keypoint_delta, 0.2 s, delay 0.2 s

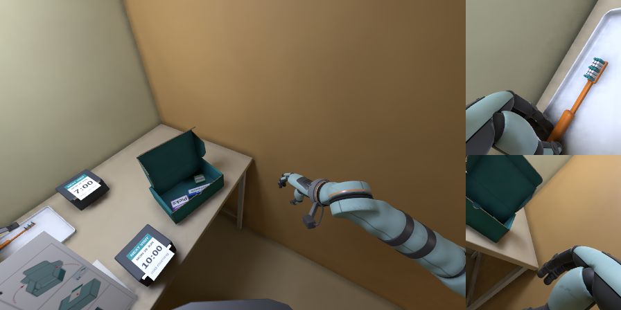R 167 459 313, -10 97 22, -41 -24 88, 43, tips 12 11 104, 18 67 106, 3 67 106. L -775 621 202, -12 97 -21, 87 0 -49, 13, tips 13 -25 105, 17 -53 106, 3 -47 106. Base. Head -2 40. Camera 1439, 0 69 72, 100 0 0

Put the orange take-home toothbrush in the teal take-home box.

R500500500t500500501i500500500m500500500 L500498500498499502506500497t500499499i501512499m500501499 B500500500
